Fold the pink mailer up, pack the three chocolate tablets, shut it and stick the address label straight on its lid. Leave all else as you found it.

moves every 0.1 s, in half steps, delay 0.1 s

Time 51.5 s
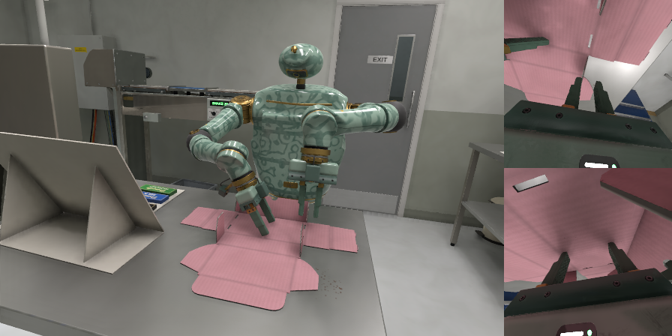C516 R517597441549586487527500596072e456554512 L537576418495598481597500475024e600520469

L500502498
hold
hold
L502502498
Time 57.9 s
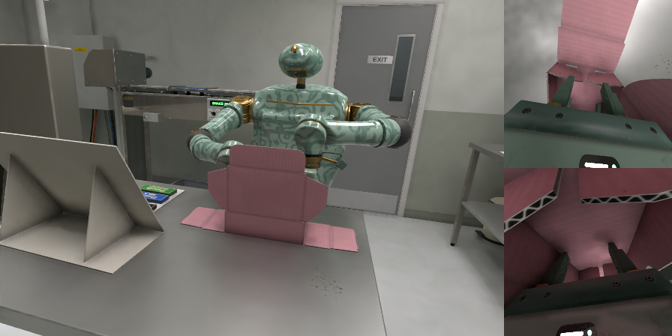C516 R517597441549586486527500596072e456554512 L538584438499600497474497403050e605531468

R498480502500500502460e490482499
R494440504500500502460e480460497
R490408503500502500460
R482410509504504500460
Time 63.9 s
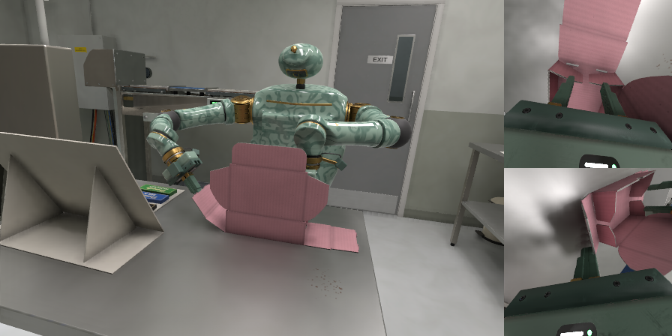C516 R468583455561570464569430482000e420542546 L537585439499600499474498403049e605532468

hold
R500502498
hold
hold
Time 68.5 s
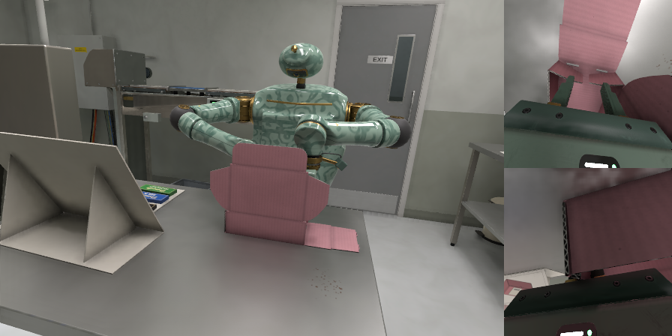C516 R489595444484577438597500475009e440535518 L538585439499600499474499403050e604532468

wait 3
L504498498502500498460
L510478497502496498460
L528472491502476500465
L551476485500452500500
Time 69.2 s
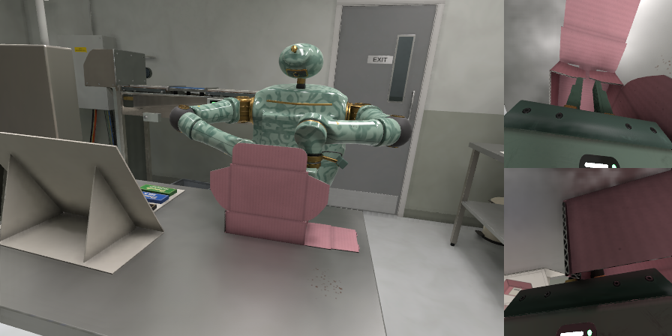C516 R489595444484577438597500475009e440535518 L539583439500600499475499403010e605530468

L565486481500440500500
L567490481502440500500
L565494483502440500500
L563494483500440500500
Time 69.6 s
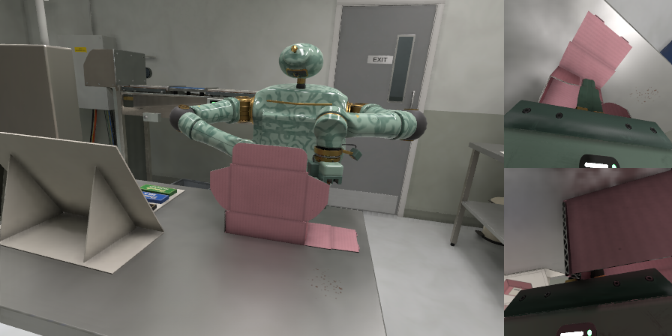C516 R489595444484577438597500475009e440534518 L551579436500600499514499401000e616525468

L557504483500440500500
L549512484500440502500
L543520486498440504500
L541522488496440502500
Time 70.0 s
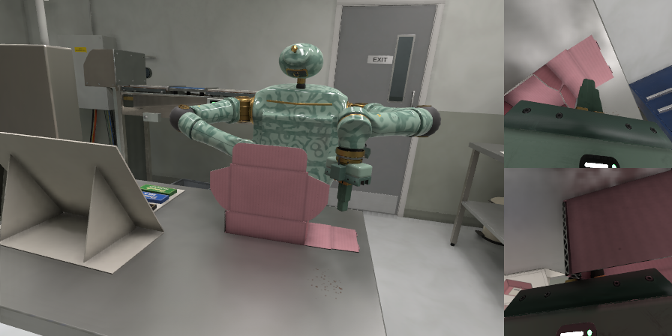C516 R489595444484577438597500475009e440534518 L563579432499600499556499417000e626523470

L539524488498440502500
L537526488498440504500
L537528486496440504500
L537534488496446502500
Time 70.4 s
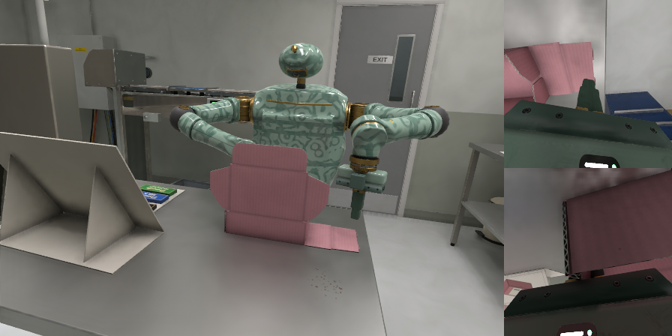C516 R489595444484577438597500475009e440534518 L571583430498600495586499449000e633523472

L531550490500474500500
L522564491504502498500
L512554493504510498500
L502536496
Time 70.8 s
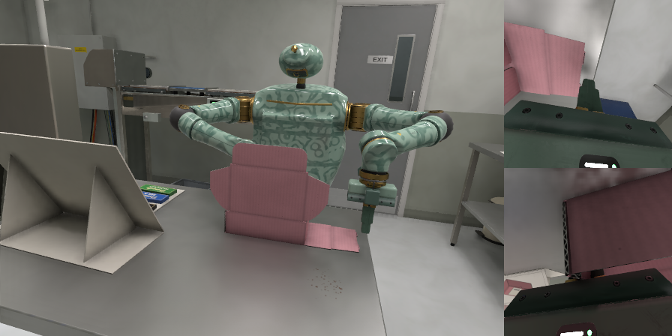C516 R489595444484577438597500475009e440534518 L578593428499600495595499469000e637528474

L498526498
L500524498
L500516498
hold
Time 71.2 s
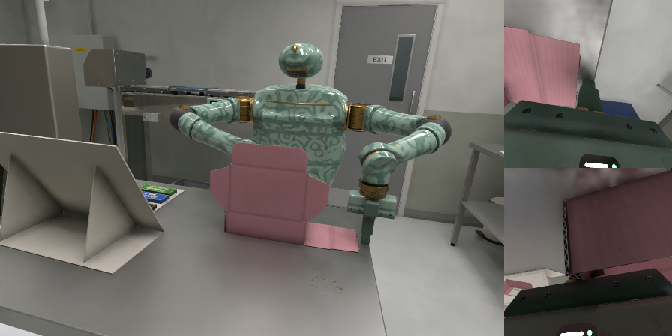C516 R489595444484577438597500475009e440534518 L578599428499600495594499466000e636531473

hold
L500508498
L496504500
L484504501
L472504505
L476504505
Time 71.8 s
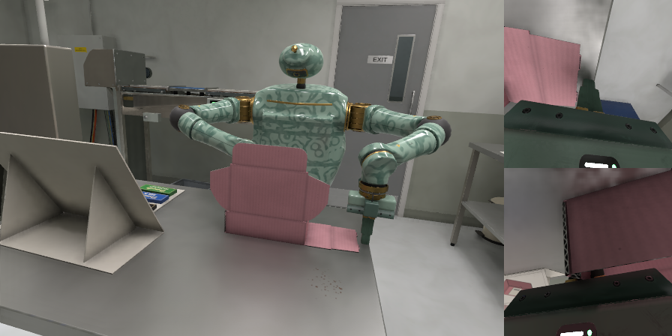C516 R489595444484577438597500475009e440534519 L578599428499600495594499466000e635531473

hold
hold
L492500500
L494498500500502502500
L494494500486502505500
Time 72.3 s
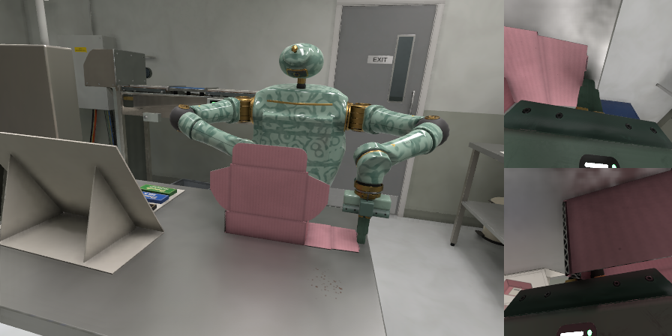C516 R489595444484577438597500475009e440534519 L576599429500600495594498467000e634531472

L494490500471500511500
L494484502463498512500
L492482502463496512500
L490480503473486515500
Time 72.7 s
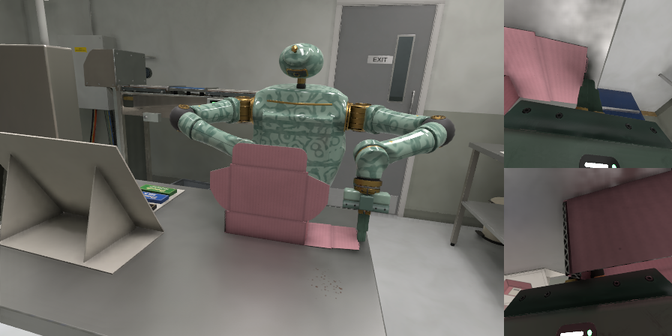C516 R489595444484577438597500475009e440534519 L576597429496597477595497468000e640530475

L490478505485478519500e525492513
Re504504496 L488480505500484530500e533496518
L486482505512494543500
L484482503518502547500
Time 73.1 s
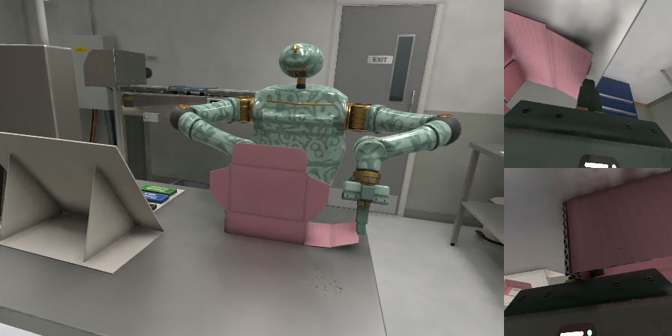C516 R489595444484577438597500476009e440534518 L575593430486592464598506479000e647530479

L484480503520506547500
R500522498498502500500 L480480503520508547500
L478482503520510547500
L472480505522512545500
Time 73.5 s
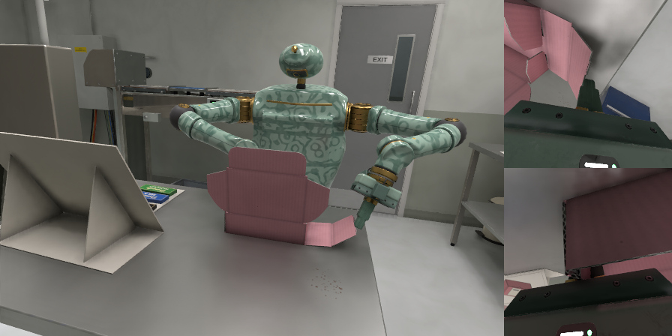C516 R489595444485577438597500476009e440533518 L572589430455587477589541480000e655533484

L466476504522512543500
L456476506520512531500
L454482508517512519500
L466490506510508509500
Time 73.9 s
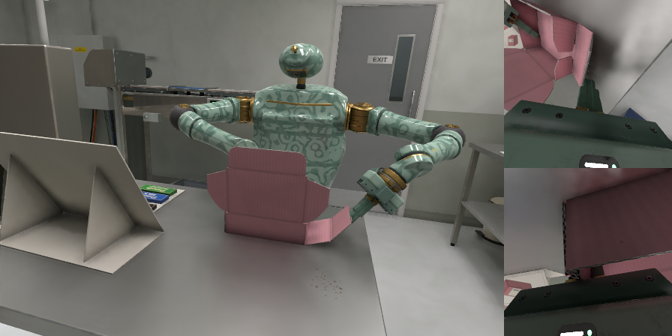C516 R489595444485577438597500475009e440534518 L565584432431572495572567481000e655538485

hold
hold
hold
L490498499500504500540
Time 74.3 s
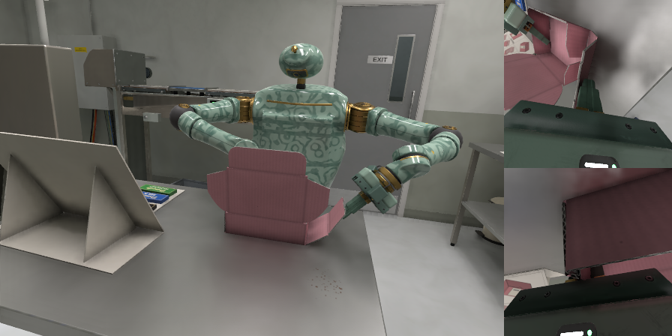C516 R489595444484577438597500475009e440534518 L561583433428570500569570482000e653539483

L480496501500508500540
L474494503500510500540
L470494502500510498500
L460492504
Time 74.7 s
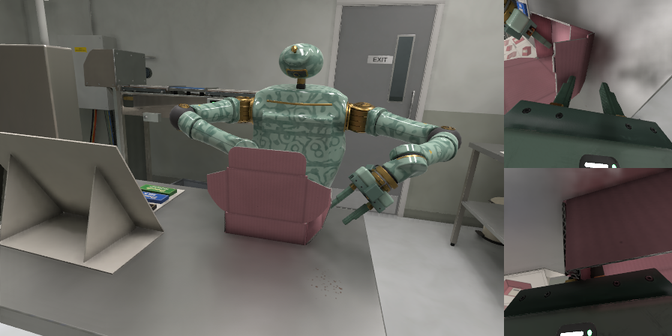C516 R489595444484577438597500475009e440534518 L558582434428570504568570478046e650539481

L448492505
L442496505e467492480
L440502505e463494480
L444510503498498502500e467502484
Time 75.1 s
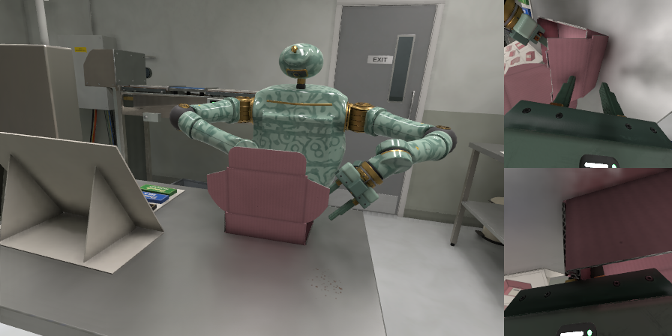C516 R489595444484577438597500475009e440534518 L548580435429570506568570476046e644538477

L452520504494496500500
L466526498481492483500
L478530495466486468500
L486530493456484460500
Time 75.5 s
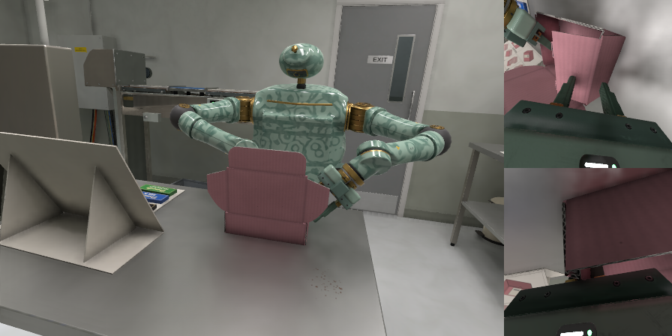C516 R489595444484577438597500475009e440533518 L539583436432574499571565474046e637537474

L494530494454482458500
L500532492454482458500
L507536490454482456500
L513534487454480458500
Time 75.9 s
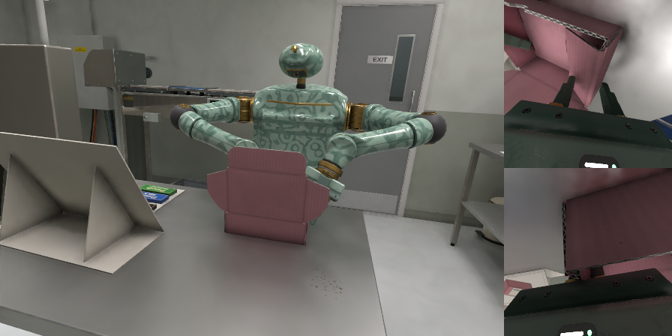C516 R489595444484577438597500475009e440534518 L537588435457584466589533468046e629527471

L515526487454482462500
L510518491469488476500
hold
L504504496
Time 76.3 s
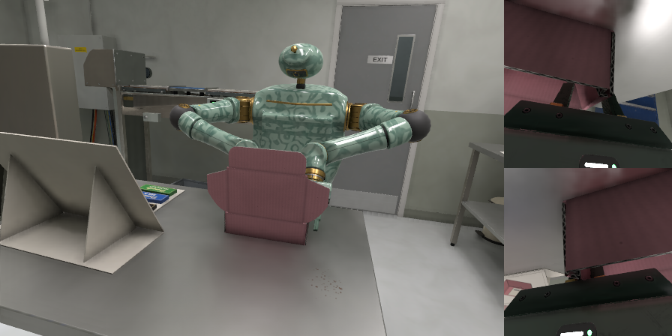C516 R489595444484577438597500475009e440533518 L539593434482576438597501474046e617526468

R500520498
hold
L500502496500500498460
L500502498500500498460
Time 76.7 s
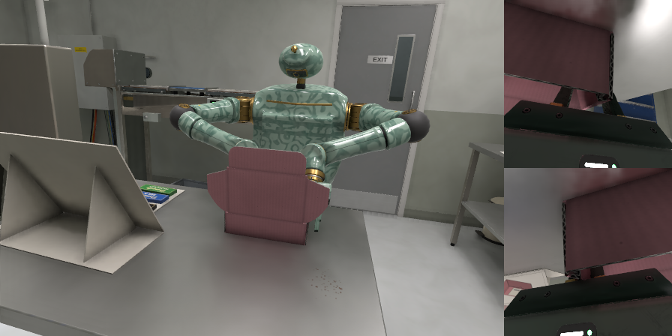C516 R489595444484577438597500475009e440533518 L539594433483576437597500475046e617527468

L500500498500500500468
hold
hold
hold
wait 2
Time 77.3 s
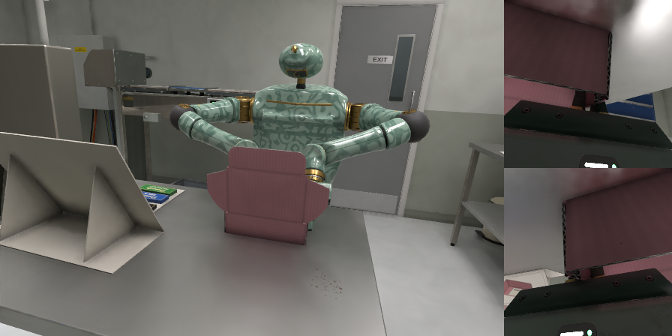C516 R489595444484577438597500475009e440533518 L540594433484576437597500475009e616526468

L498508500500502500506
L498516500
L500524500
L500532500
L500540500
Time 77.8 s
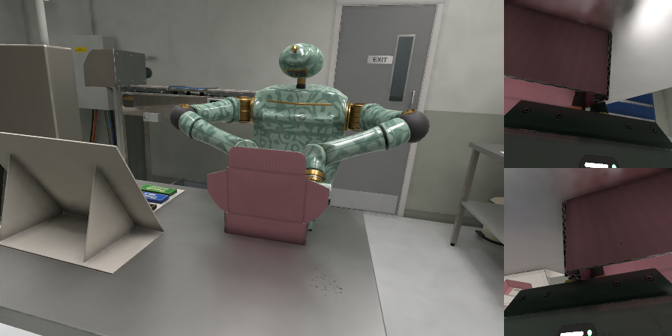C516 R489595444484577438597500475009e440534518 L540594433484576437597499475009e616527468

L500542500504502500506
L500540498
R498504496500500500500 L498502494498500500500
L498498494
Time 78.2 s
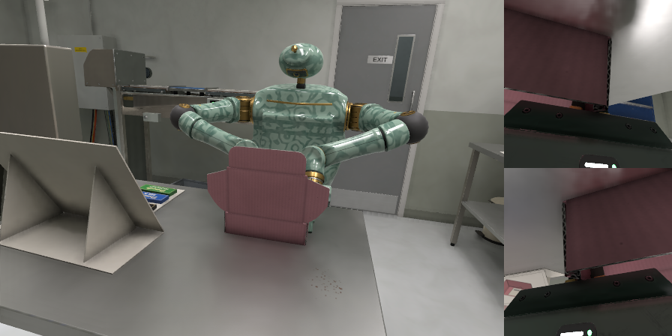C516 R489595444484577438597500475009e441534518 L540596433485577438597499475009e616528468

hold
hold
hold
R500504500502500500509 L500500500498500500509
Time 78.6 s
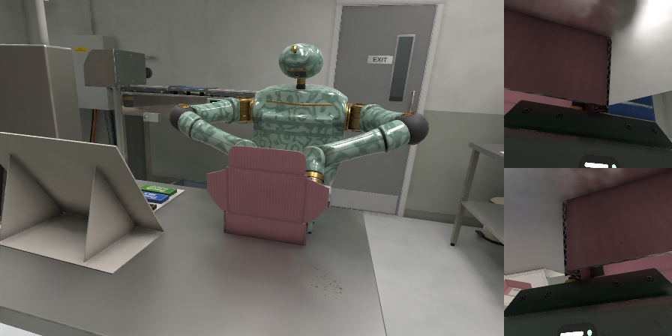C516 R489595444484577438597500475009e440534518 L540595433485576437597499475009e616528468

R500506500 L500502500
R500512500 L500508500
R500518500 L500514500
R500526500 L500522500
